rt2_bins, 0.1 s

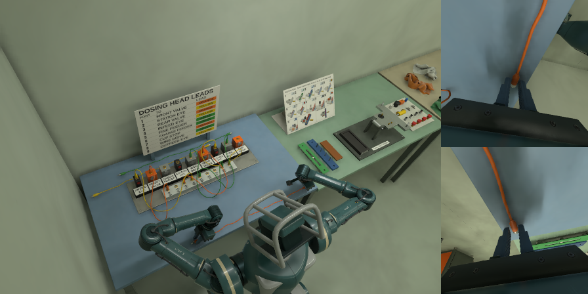R 324 -479 25, -1 -42 -91, 100 -1 0, 18. L 313 199 24, -1 41 -91, -100 -2 1, 18. Base. Camera -211 456 1451, 53 -34 -77, -47 -88 7

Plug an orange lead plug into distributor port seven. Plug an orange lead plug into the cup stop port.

0 128 128 125 128 128 128 214 128 128 125 128 128 128 213 128 128 128
